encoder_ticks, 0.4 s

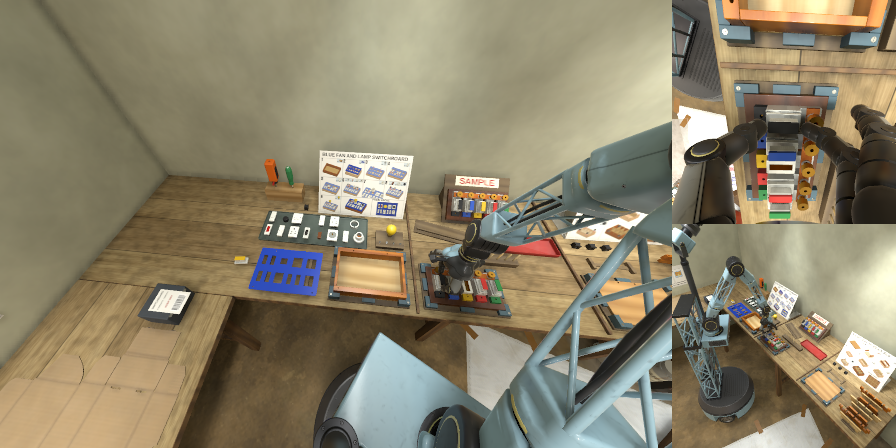R joints -7 27 8 132 -5 20 -9, 515 125 92, 0 4 -100, 88 47 2, 46, tips 0 -35 175, 30 96 176, 0 33 178, -30 94 177. Torso joints 539. Base. Head 35 52. Camera 2 247 863, 50 35 -79, 58 -82 0
1971,2357,2144,3553,1989,2278,1943,46,0,-35,175,30,96,176,0,33,178,-30,94,177,539,0,0,2048,2449,2641

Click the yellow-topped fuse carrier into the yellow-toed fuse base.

1963,2318,2141,3546,1989,2330,1951,47,0,-36,176,30,120,161,0,34,178,-30,118,162,539,0,0,2048,2448,2640
